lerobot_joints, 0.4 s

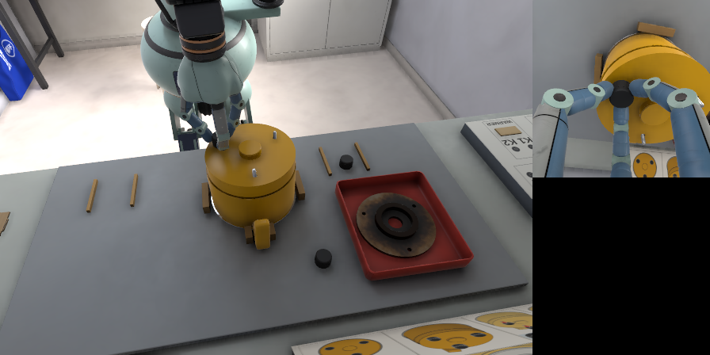R joints -5 20 110 -1 41 -64, 442 35 146, 1 0 -100, 36 93 0, 20, tips 0 -18 146, 17 9 146, -15 8 146. Torso joints 273. Base. Camera 881 53 518, -66 9 -74, 16 99 -2
{"j1.pos": -4.5, "j2.pos": 20.0, "j3.pos": 110.5, "j4.pos": -1.2, "j5.pos": 40.8, "j6.pos": -63.7, "grip.pos": 14, "thumb_x.pos": 0.0, "thumb_y.pos": -17.8, "thumb_z.pos": 146.2, "index_x.pos": 17.1, "index_y.pos": 8.6, "index_z.pos": 146.4, "middle_x.pos": -14.8, "middle_y.pos": 8.3, "middle_z.pos": 146.2, "t1.pos": 272.8, "forward.pos": 0.0, "left.pos": 0.0, "turn_left.pos": 0.0}

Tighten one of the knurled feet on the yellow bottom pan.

{"j1.pos": -4.6, "j2.pos": 20.0, "j3.pos": 110.4, "j4.pos": -1.0, "j5.pos": 40.9, "j6.pos": -9.0, "grip.pos": 3, "thumb_x.pos": 0.0, "thumb_y.pos": -7.5, "thumb_z.pos": 141.2, "index_x.pos": 2.5, "index_y.pos": 2.1, "index_z.pos": 139.5, "middle_x.pos": -3.0, "middle_y.pos": 0.9, "middle_z.pos": 140.0, "t1.pos": 272.9, "forward.pos": -0.1, "left.pos": 0.1, "turn_left.pos": 0.0}
